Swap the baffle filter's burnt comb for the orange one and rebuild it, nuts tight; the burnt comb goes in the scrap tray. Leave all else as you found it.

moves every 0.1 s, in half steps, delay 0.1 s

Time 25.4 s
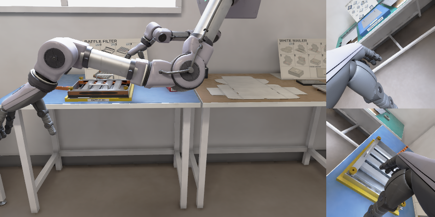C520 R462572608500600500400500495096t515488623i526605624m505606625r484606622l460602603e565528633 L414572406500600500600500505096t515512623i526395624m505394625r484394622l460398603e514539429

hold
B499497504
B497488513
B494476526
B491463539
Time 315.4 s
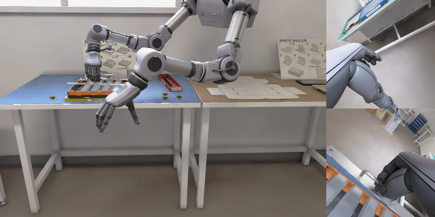C520 R416582584500600500514500401000t516544623i521556625m505552624r489553621l471551607e488539623 L465584448500600500595500531096t515512623i526395624m505394625r484394622l460398603e556551496

R498512513507492498500
R496516519507492498500
R494516518507492498500
R497514510
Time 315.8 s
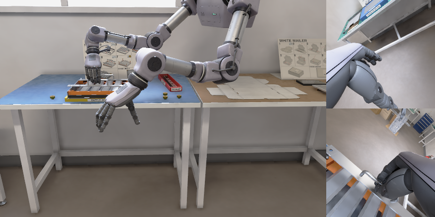C520 R416585587501600504519503402000t516544623i521556625m505552624r489553621l471551607e486537623 L465584448500600500595500531096t515512623i526395624m505394625r484394622l460398603e556551496

R499510502
R500506497
R500504497
R497504500
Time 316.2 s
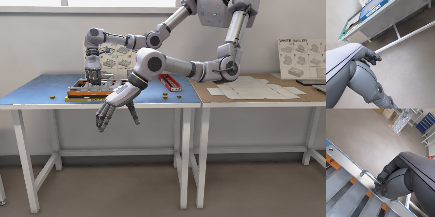C520 R416587588502600505520504402000t516544623i521556625m505552624r489553621l471551607e485536623 L465584448500600500595500531096t515512623i526395624m505394625r484394622l460398603e556551496

hold
R498500503
R500500503
R502500501
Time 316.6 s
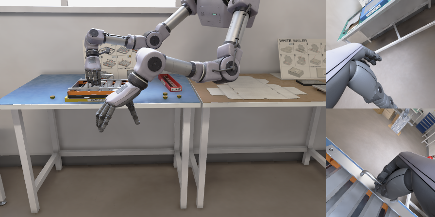C520 R416588588502600505520505402000t516544623i521556625m505552624r489553621l471551607e485536623 L465584448500600500595500531096t515512623i526395624m505394625r484394622l460398603e556551496

R503500500
R501500496
hold
hold
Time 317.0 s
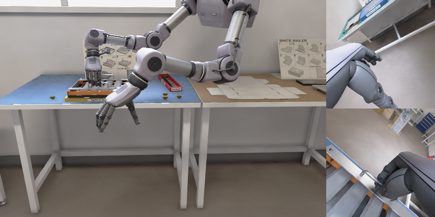C520 R416588588502600505520505402000t516544623i521556625m505552624r489553621l471551607e485537623 L465584448500600500595500531096t515512623i526395624m505394625r484394622l460398603e556551496

R496498502
hold
R499498502
hold
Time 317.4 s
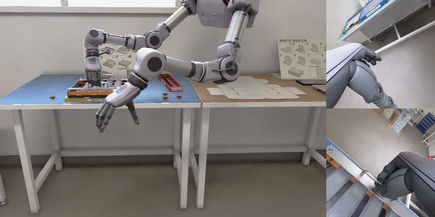C520 R416588588502600505520505402000t516544623i521556625m505552624r489553621l471551607e485536623 L465584448500600500595500531096t515512623i526395624m505394625r484394622l460398603e556551496

hold
R500500500
R500506500
R500512500
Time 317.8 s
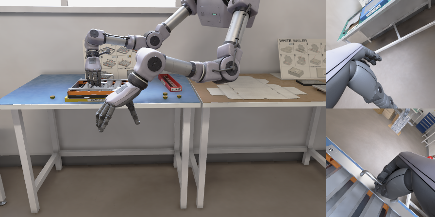C520 R416589588501600505520505402000t516544623i521556625m505552624r489553621l471551607e485536623 L465584448500600500595500531096t515512623i526395624m505394625r484394622l460398603e556551496

R498510499499498502500
hold
hold
hold
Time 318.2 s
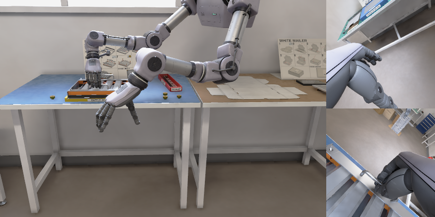C520 R416591588501600504521504402000t516544623i521556625m505552624r489553621l471551607e485536623 L465584448500600500595500531096t515512623i526395624m505394625r484394622l460398603e556551496

R500500500t501509497i500495498m500498499
Rt500503499i500498500m500499500r500499500
Rt500499500i500501500m500501500r500501500
Rl500501500
Rt500499500m500501500r500501500l500502500
Ri500501500m500502500r500502500
Rt500497500i500503500m500503500r500503500l499504500
Rt500492500i501507500m500507500r499507500l498508501
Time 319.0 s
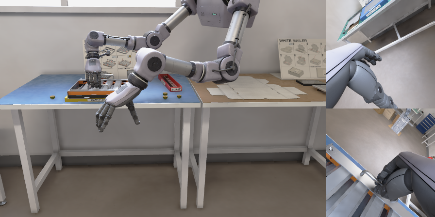C520 R416591588501600504521504402000t515542624i521558625m505554625r489555621l471553607e485536623 L465584448500600500595500531096t515512623i526395624m505394625r484394622l460398603e556551496

Rt500488501i501509500m500510501r499510500l497513502
Rt500489501m500509501
Ri500502500
Rm500502500
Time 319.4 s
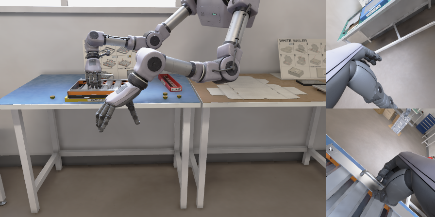C520 R416591588501600504521504402020t516531625i522567625m505564626r488565621l468566609e485536623 L465584448500600500595500531096t515512623i526395624m505394625r484394622l460398603e556551496

hold
hold
R500498500
R500488500
R500474500
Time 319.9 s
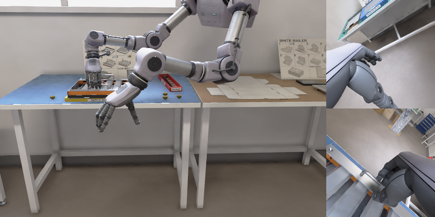C520 R416590588501600504521504402022t515529625i522566625m505565625r488565621l468566609e485536623 L465584448500600500595500531096t515512623i526395624m505394625r484394622l460398603e556551496

R502454501500502500500
R504440505500504500500
R519448524500516500500
R536462545498528499500
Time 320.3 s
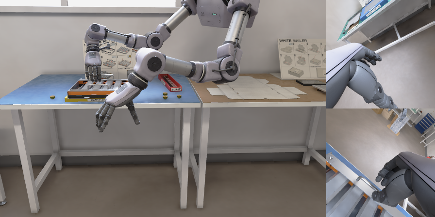C520 R416580589500600504519504402022t515529625i522566625m505565625r488566621l468566609e486537624 L465584448500600500595500531096t515512623i526395624m505394625r484394622l460398603e556551496

R549484554498534499500
R551496556498536499500
R546500552498534499500
R543502550498534499500
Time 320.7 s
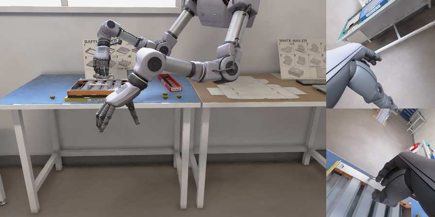C520 R426576600501600503494503400022t515529625i522566625m505565625r488566621l468566609e497550633 L465584448500600500595500531096t515512623i526395624m505394625r484394622l460398603e556551496

R543502550498536499500
R544502551500536500500
R543500550499534502500
R541500548499534502500
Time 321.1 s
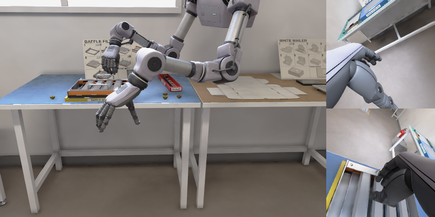C520 R435576610501600502469502405022t515529625i522566625m505565625r488566621l468566609e510558645 L465584448500600500595500531096t515512623i526395624m505394625r484394622l460398603e556551496

R544502551497534500500
R546502552499536502500
R546506552500534500500
R543512550500530500500
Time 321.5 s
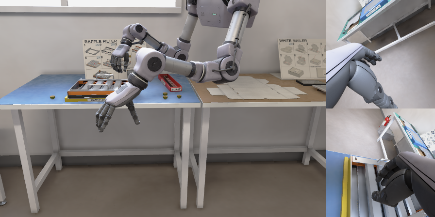C520 R444576621500600501446501416022t515529625i522566625m505565625r488566621l468566609e524562659 L465584448500600500595500531096t515512623i526395624m505394625r484394622l460398603e556551496

R531520538500524500500
R519524522500516500500
R507518508500508500500
hold
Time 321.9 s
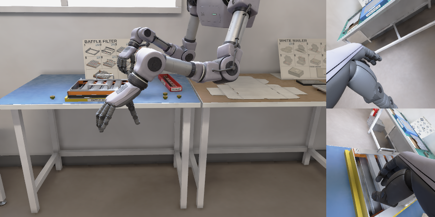C520 R450581627500600500433500426022t515529625i522566625m505565625r488566621l468566609e536562670 L465584448500600500595500531096t515512623i526395624m505394625r484394622l460398603e556551496

hold
R500500500500500500500
B499500500
B493503505
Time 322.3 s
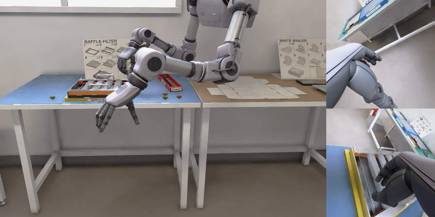C520 R450581627500600500433500426022t515529625i522566625m505565625r488566621l468566609e536562670 L465584448500600500595500531096t515512623i526395624m505394625r484394622l460398603e556551496

B483509512
B471516521
B459521529
B450525536
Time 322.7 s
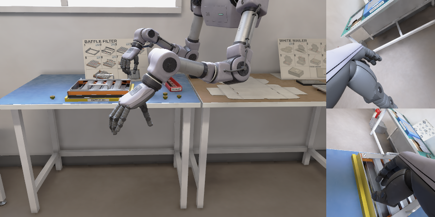C520 R458581621500600500436500423022t515529625i522566625m505565625r488566621l468566609e541562667 L480584442500600500594500535096t515512623i526395624m505394625r484394622l460398603e566551494

B446527539
B443528541
B445527540
B449525537
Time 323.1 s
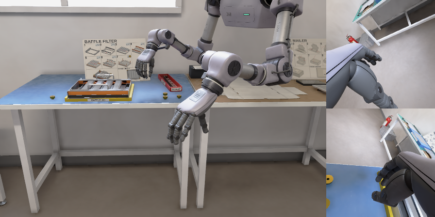C520 R482581604500600500446500416022t515529625i522566625m505565625r488566621l468566609e558562660 L525584428500600500589500545096t515512623i526395624m505394625r484394622l460398603e602551490

B454522533
B463518526
B476513518
B488507509
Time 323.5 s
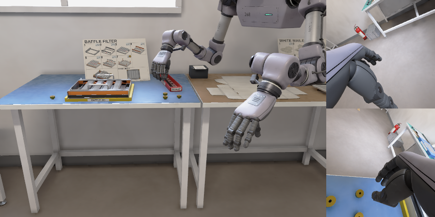C520 R502581593500600500453501412022t515529625i522566625m505565625r488566621l468566609e573562655 L560584423500600500585500553096t515512623i526395624m505394625r484394622l460398603e634551491

hold
hold
hold
hold
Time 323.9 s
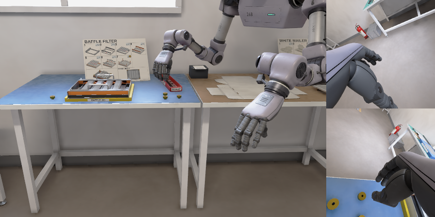C520 R503581592500600500454500411022t515529625i522566625m505565625r488566621l468566609e576562654 L562584422500600500584500554096t515512623i526395624m505394625r484394622l460398603e639551491

hold
hold
hold
R500510500t500498500i500501500m500502500r500502501l500502500
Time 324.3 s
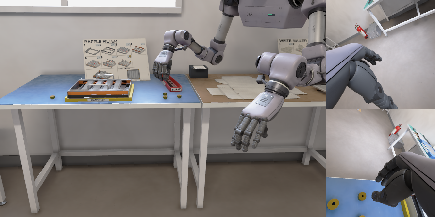C520 R503581592500600500454500411022t515529625i522566625m505565625r488566621l468566609e576562655 L562584422500600500584500554096t515512623i526395624m505394625r484394622l460398603e638551491

R500524500t500494500i500505500m500505500r500505501l499505500
R500540500t500491500i501508500m500508500r499508500l498508500
R498550499i501507500m500507500r499507500
R500556500
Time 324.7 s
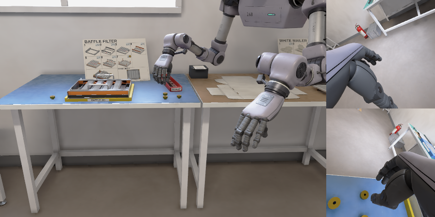C520 R503587592500600500454500411034t515522625i523572625m505571625r487572622l467573609e578562654 L563584422500600500584500554096t515512623i526395624m505394625r484394622l460398603e638551491

R500556500
R501544498
R500528500
R498514499
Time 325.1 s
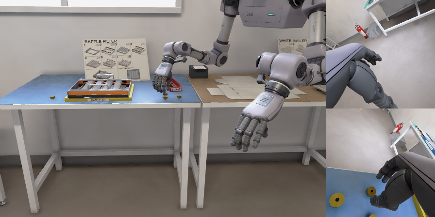C520 R503597592500600500454500411039t515520625i523574625m505574625r487574622l466575609e581563652 L563584422500600500584500554096t515512623i526395624m505394625r484394622l460398603e638551491

R500506500
hold
hold
R500510500
R500520500
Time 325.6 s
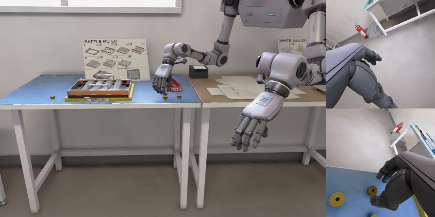C520 R503598592500600500454500411039t515520625i523574625m505574625r487574622l466575609e582564652 L563584422500600500584500554096t515512623i526395624m505394625r484394622l460398603e638551491

R500526500
R500528500
R500524500
R500518500
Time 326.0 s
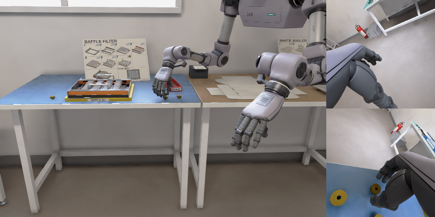C520 R503603592500600500454500411039t515520625i523574625m505574625r487574622l466575609e583564651 L563584422500600500584500554096t515512623i526395624m505394625r484394622l460398603e638551491

R500510500
hold
hold
hold
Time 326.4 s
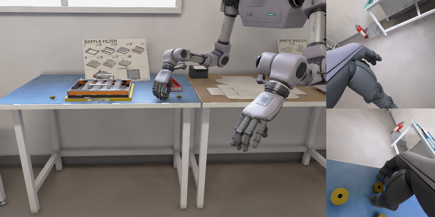C520 R503606592500600500454500411039t515520625i523574625m505574625r487574622l466575609e584564650 L563584422500600500584500554096t515512623i526395624m505394625r484394622l460398603e638551491

Rt500505500i500497500m500496500r500496500l501496500
Rt500507500i500495500m500495500r500495500l501494500
Rm500495500r500495500
Rt500505500i500495500m500495500r500495500l501495500
Rt500505500i500495500m500495500r500495500l501495500
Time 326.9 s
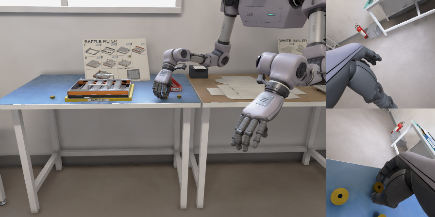C520 R503606592500600500454500411028t515526625i522569625m505569625r487569622l467569609e584564650 L563584422500600500584500554096t515512623i526395624m505394625r484394622l460398603e638551491

Rt500505500i500495500m500495500r500495500
Rt500505500i500495500m500494500r500494500l501496500
Rt500500499i500499500m500494500r500494500l501496500
Rt500504498i500498499m500499499r500495500l501495500
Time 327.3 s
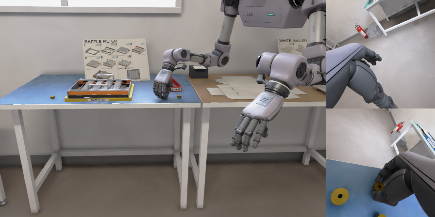C520 R503606592500600500454500411020t515529625i522565626m505563626r488563622l468564609e584564650 L563584422500600500584500554096t515512623i526395624m505394625r484394622l460398603e638551491

Rt501512496i500495498m500499498
Rt501518495i499493498m500498498
Rt501513497i500494499
R500494500i499493498m500495498
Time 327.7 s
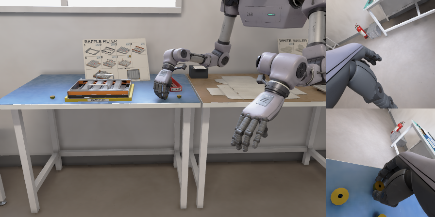C520 R503606592500600500454500411018t515532624i522565625m505565625r488559622l469560609e584564650 L563584422500600500584500554096t515512623i526395624m505394625r484394622l460398603e638551491

R500484500i499492498
R499470502
R498452503
R485438514t502512497
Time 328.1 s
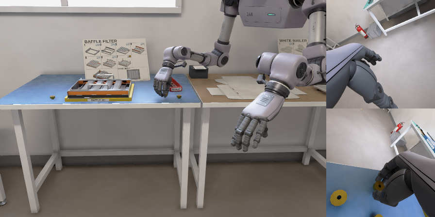C520 R503601592500600500454500411018t515531624i522565625m505564625r488559622l469560609e583564651 L563584422500600500584500554096t515512623i526395624m505394625r484394622l460398603e638551491

R466434532i499492498
R444440551t502513496
R432456564t501514496i499491497
R427476570m500494498
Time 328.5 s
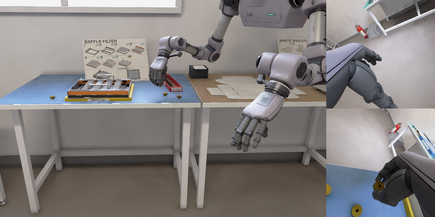C520 R495589599500600500454500411018t515532624i522565626m505564625r488559622l469560609e573559662 L563584422500600500584500554096t515512623i526395624m505394625r484394622l460398603e639551491

R425488574t501515495i499490497
R422494574t502516495
R423496572
R423498572
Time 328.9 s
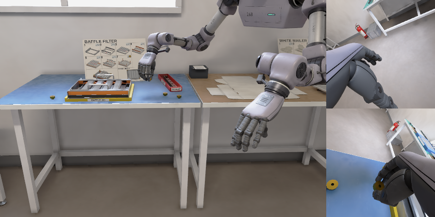C520 R479586615500600500454500411018t515532624i522565625m505564625r488559622l469559609e558545679 L563584422500600500584500554096t515512623i526395624m505394625r484394622l460398603e639551491

R424500575
R424500575
R422500574
R427500568
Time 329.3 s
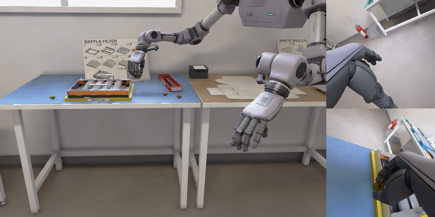C520 R463586631500600500454500411018t515532624i522565625m505564625r488559622l469559609e549535683 L563584422500600500584500554096t515512623i526395624m505394625r484394622l460398603e639551491

R433500562
R450500550
R462500537
R477500520
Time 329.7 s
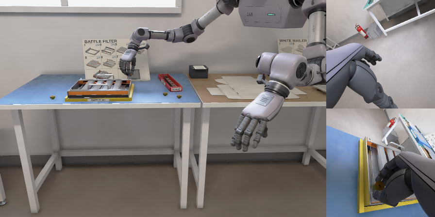C520 R450586643500600500454500411018t515532624i522565625m505564625r488559622l469559609e539532677 L563584422500600500584500554096t515512623i526395624m505394625r484394622l460398603e638551491

R491500508500500500500
hold
hold
hold
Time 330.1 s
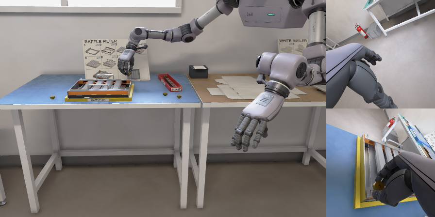C520 R448586645500600500454500411018t515532624i522565625m505564625r488559622l469559609e537531675 L563584422500600500584500554096t515512623i526395624m505394625r484394622l460398603e638551491

hold
hold
R498500499
hold
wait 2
